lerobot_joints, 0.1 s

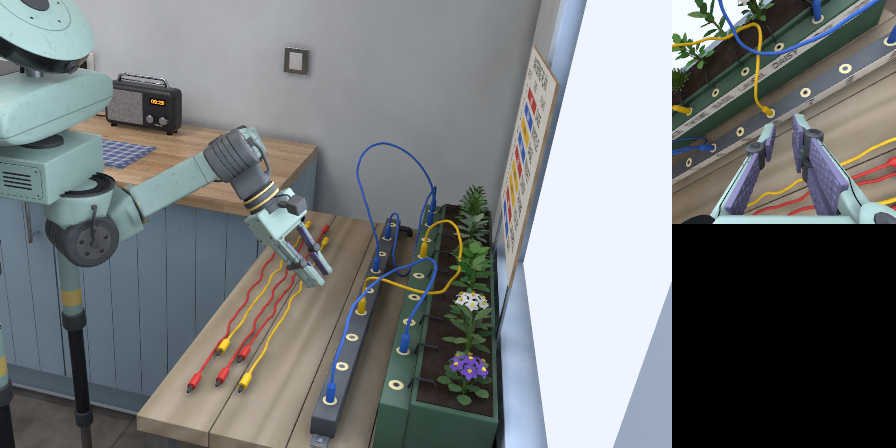R joints -51 109 60 122 98 93 -38, 713 -91 117, 65 0 -76, -43 -82 -37, 21. Torso joints 572. Base. Camera 849 -1046 628, -11 91 -40, 98 16 10
{"j1.pos": -51.4, "j2.pos": 108.5, "j3.pos": 60.2, "j4.pos": 121.8, "j5.pos": 97.6, "j6.pos": 93.3, "j7.pos": -38.5, "grip.pos": 18, "t1.pos": 571.8, "forward.pos": 0.0, "left.pos": 0.0, "turn_left.pos": 0.0}

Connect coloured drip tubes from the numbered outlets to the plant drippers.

{"j1.pos": -59.0, "j2.pos": 104.9, "j3.pos": 56.8, "j4.pos": 117.4, "j5.pos": 89.0, "j6.pos": 97.1, "j7.pos": -16.8, "grip.pos": 18, "t1.pos": 572.7, "forward.pos": 0.0, "left.pos": 0.0, "turn_left.pos": 0.0}
